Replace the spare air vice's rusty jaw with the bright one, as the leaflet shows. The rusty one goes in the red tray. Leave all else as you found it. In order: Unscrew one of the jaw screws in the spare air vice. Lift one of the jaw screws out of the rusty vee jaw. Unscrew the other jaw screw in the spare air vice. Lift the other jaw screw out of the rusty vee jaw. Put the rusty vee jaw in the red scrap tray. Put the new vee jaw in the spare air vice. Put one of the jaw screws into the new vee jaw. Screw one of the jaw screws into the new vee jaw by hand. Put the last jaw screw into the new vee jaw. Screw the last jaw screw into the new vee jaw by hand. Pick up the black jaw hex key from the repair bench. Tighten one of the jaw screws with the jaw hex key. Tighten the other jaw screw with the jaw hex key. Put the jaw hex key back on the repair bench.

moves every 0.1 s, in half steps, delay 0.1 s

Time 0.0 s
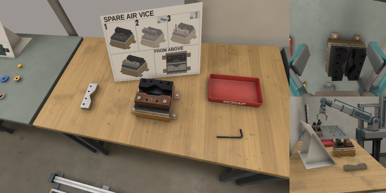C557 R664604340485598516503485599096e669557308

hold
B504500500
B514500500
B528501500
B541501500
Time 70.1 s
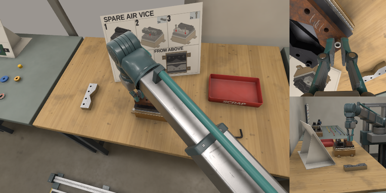C557 R477626331500600500429500429010e492574312

R500500500500364500500
R500500500500362500500
R500500500500362500500
R500500500500364500500
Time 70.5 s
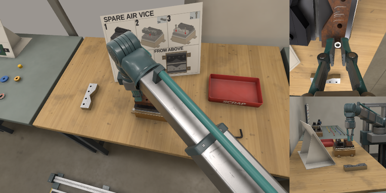C557 R477626331500600500505500400010e492574312

R500500500500364500500
R500500500500364500500
R500500500500364500500
R500500500500364500500
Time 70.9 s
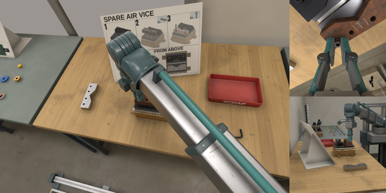C557 R477625331500600500577500436010e492574312

R500500500500364500500
R500500500500370500500
R500500500500410500500
R500500500500454500500
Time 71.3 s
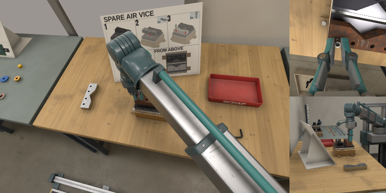C557 R477625331500600500599500510010e492574312

hold
hold
hold
R500486500
R500474500
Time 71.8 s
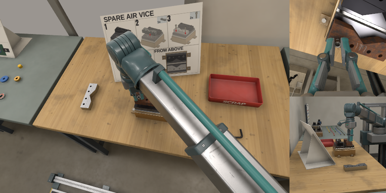C557 R477625331500600500598500522010e492574312

R500462500
R500458500
R502450505500512500500
R505446512500528500500
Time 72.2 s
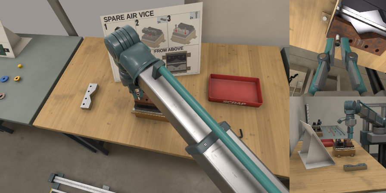C557 R477620331500600500598500522010e492569312

R513454523500560500500
R519470532500590500500
R522488541500612500500
R523496543500622500500
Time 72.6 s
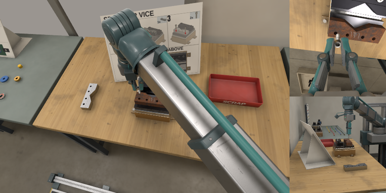C557 R479612335500600500598500482010e494562317

R524500541501624498500
R525500542501624498500
R524500544500624500500
R524502544500624500500
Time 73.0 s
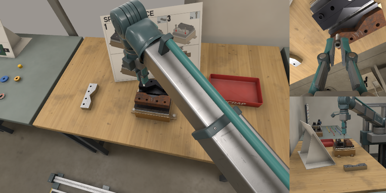C557 R483611342501600500567500426010e496562322

R524508541500618500500
R522516536500606500500
R516528526500578500500
R510534516500550500500
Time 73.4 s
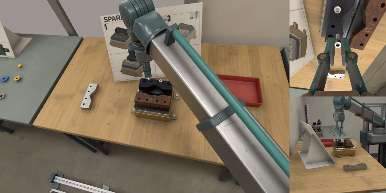C557 R488613350500600500495500400010e501564330

R504528509
R501514503
hold
hold
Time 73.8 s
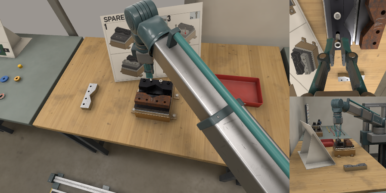C557 R488617351500600499480500402010e501567331

R500500500500502500500
R500504500
R501510498502502501500
R501514498
R501514498
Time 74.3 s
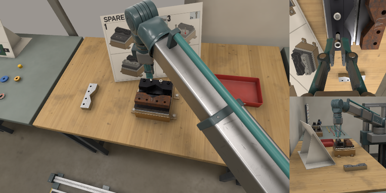C557 R489618351500600500479500402010e501567331

R500514500
R500514500
R500514500
R500514500
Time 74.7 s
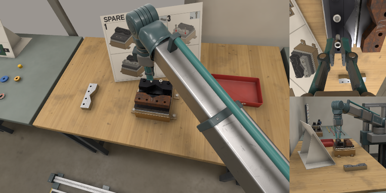C557 R489621351500600500479500402010e502570330

R500512500
R500514500
R500514500
R500514500
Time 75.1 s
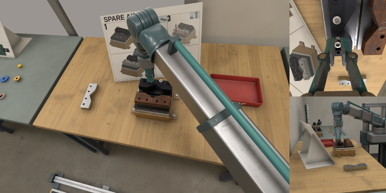C557 R489623351500600500479500402010e502572330

R500514500
hold
R500506500
hold
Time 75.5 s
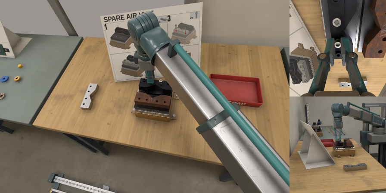C557 R489625351500600500479500402010e502574330

hold
R500502500498500499510
hold
hold
hold
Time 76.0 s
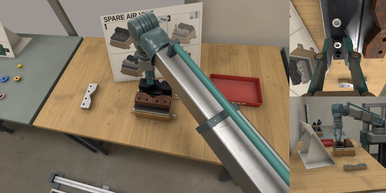C557 R489626351500600500479500402021e501574331

R499494497500500500527
R499482488
R501474467
R504478432
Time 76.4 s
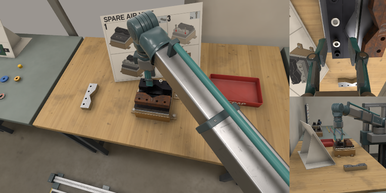C557 R488624350500600500479500402044e501573330

R505492403
R505506395
R504518410
R502532445500500500500
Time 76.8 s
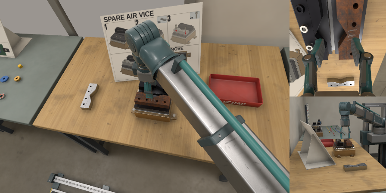C557 R489623332500600500479500402048e503573313

R501544476
R498548495
R500540500
hold
